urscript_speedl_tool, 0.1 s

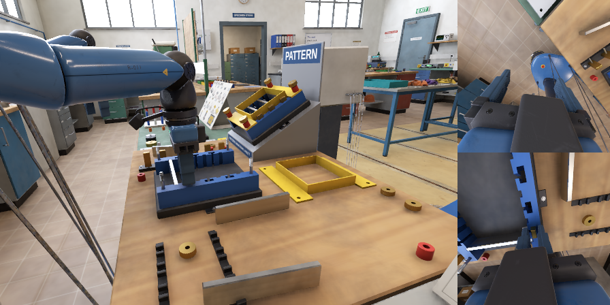R -102 232 498, 0 100 0, 31 0 -95, 19. L -464 137 855, 0 100 0, 80 0 -61, 94. Base. Camera 313, -1 34 94, 100 4 0

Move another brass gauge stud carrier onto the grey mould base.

speedl(in_tool([0.015, -0.066, -0.149, 0.00, 0.00, 0.00]), a=5) # right
rq_move(203) # right
speedl(in_tool([0.000, 0.000, 0.000, 0.00, 0.00, 0.00]), a=5) # left
rq_move(0) # left
set_base([0.000, 0.000, 0.00])
